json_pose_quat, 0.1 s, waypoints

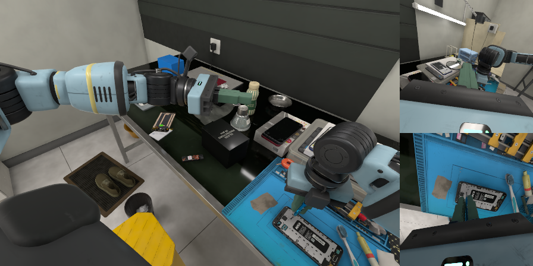R 521 -31 72, 0 1 -100, 22 -98 -1, 7. L 564 161 288, 34 -94 0, -94 -34 0, 0. Base. Camera 201 46 507, 63 41 -66, 55 -84 0
{"right": {"position": [0.521, -0.031, 0.072], "rotation": [0.006, -0.994, -0.111, 0.000], "gripper": 0.007}, "left": {"position": [0.564, 0.161, 0.288], "rotation": [0.408, 0.579, -0.404, 0.579], "gripper": 0.000}, "base": [0.000, 0.000, 0.000]}

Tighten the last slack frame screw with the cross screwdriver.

{"right": {"position": [0.520, -0.033, 0.070], "rotation": [0.006, -0.991, 0.137, 0.002], "gripper": 0.005}, "base": [0.000, 0.000, 0.001]}
